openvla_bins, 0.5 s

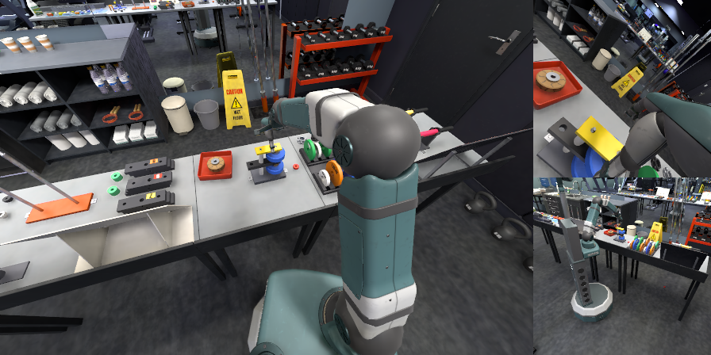R 7 -151 795, 1 60 80, -30 -76 58, 70, tips 15 -12 123, 15 103 125, 6 44 74. Base. Head 11 53. Camera 1543, 0 -61 -79

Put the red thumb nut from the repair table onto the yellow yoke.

154 112 119 128 136 137 125 128 142 130 128 116 129 128 128 128 128 128 128 128 128
